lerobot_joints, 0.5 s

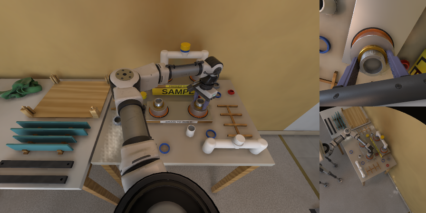R joints -31 95 95 94 -95 -85 -13, 763 -147 883, 0 1 -100, 76 65 1, 57. Torso joints 631. Base. Camera 248 9 1420, 66 8 -75, 11 -99 0
{"j1.pos": -30.8, "j2.pos": 95.2, "j3.pos": 95.5, "j4.pos": 93.8, "j5.pos": -94.6, "j6.pos": -84.5, "j7.pos": -12.8, "grip.pos": 51, "t1.pos": 630.5, "forward.pos": 0.0, "left.pos": 0.0, "turn_left.pos": 0.0}

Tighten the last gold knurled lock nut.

{"j1.pos": -30.8, "j2.pos": 93.8, "j3.pos": 94.4, "j4.pos": 93.6, "j5.pos": -93.4, "j6.pos": -85.8, "j7.pos": 57.3, "grip.pos": 44, "t1.pos": 631.7, "forward.pos": 0.1, "left.pos": 0.0, "turn_left.pos": 0.0}
